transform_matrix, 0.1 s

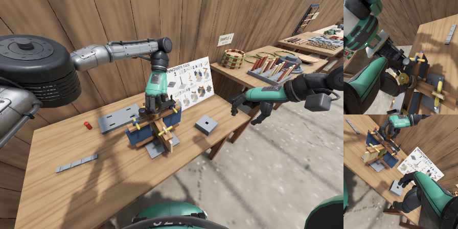R 381 -281 291, 0 1 -100, 76 64 0, 50, tips 15 14 124, 24 79 125, 6 79 125, -10 40 66, -22 39 59. L 486 45 264, 0 0 -100, 97 -24 0, 32, tips 15 -23 124, 24 -70 124, 5 -70 125, -10 -43 56, -22 -41 51. Base. Head -3 41. Camera 123 -5 592, 68 -4 -73, -6 -100 1
right matrix: -0.645 0.765 -0.001 0.381 0.765 0.645 0.006 -0.281 0.005 0.003 -1.000 0.291; gripper: 0.050; thumb: 0.015 0.014 0.124; index: 0.024 0.079 0.125; middle: 0.006 0.079 0.125; ring: -0.010 0.040 0.066; little: -0.022 0.039 0.059
left matrix: 0.235 0.972 0.002 0.486 0.972 -0.235 0.003 0.045 0.004 0.002 -1.000 0.264; gripper: 0.032; thumb: 0.015 -0.023 0.124; index: 0.024 -0.070 0.124; middle: 0.005 -0.070 0.125; ring: -0.010 -0.043 0.056; little: -0.022 -0.041 0.051
base: 0.000 0.000 0.000
head: -0.059 0.724

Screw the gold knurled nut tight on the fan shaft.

right matrix: -0.645 0.765 0.000 0.381 0.765 0.645 0.005 -0.281 0.004 0.003 -1.000 0.291; little: -0.021 0.039 0.059
left matrix: -0.111 0.994 0.001 0.486 0.994 0.111 0.004 0.045 0.004 0.001 -1.000 0.275; gripper: 0.037; thumb: 0.015 -0.021 0.123; index: 0.024 -0.074 0.124; middle: 0.005 -0.072 0.125; little: -0.021 -0.041 0.052
